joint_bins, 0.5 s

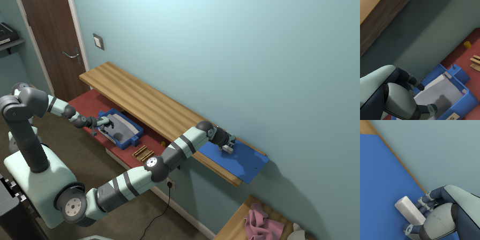R joints 114 29 72 29 63 -16 -86, 695 -365 1151, 8 0 -100, 100 4 8, 31, tips 13 18 104, 18 61 105, 3 61 105, -10 62 102. L joints 129 64 27 129 18 41 -48, 493 265 955, 26 -9 -96, -97 -5 -26, 18, tips 13 -18 104, 13 -61 105, 5 -36 62, -8 -34 56. Torso joints 769. Base. Camera -64 -805 2116, 53 50 -69, 69 -72 1

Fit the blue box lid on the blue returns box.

128 128 128 129 128 129 128 64 128 132 128 128 123 128 128 123 128 128 123 128 128 128 128 128 128 128 128 57 128 128 128 128 128 128 128 128 128 128 128 128 128 128 128 128
